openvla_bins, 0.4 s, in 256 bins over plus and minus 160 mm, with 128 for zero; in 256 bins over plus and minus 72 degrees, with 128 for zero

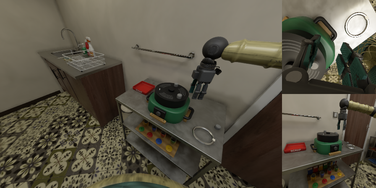R 311 -4 531, 1 81 59, -14 59 -80, 48. Camera 529, 0 -80 -60

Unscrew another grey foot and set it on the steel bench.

95 119 141 128 159 152 109
